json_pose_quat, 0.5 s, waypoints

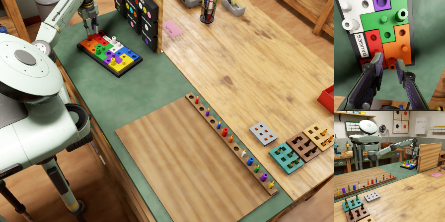R 538 528 1008, 0 0 -100, -99 -11 0, 25. Base. Camera 130 -726 2079, 35 48 -81, 84 -54 4
{"arm": {"position": [0.538, 0.528, 1.008], "rotation": [0.000, -0.744, 0.668, 0.002], "gripper": 0.025}, "base": [0.000, 0.000, 0.000]}

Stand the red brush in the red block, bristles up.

{"arm": {"position": [0.612, 0.337, 1.018], "rotation": [0.000, -0.752, 0.659, -0.003]}}
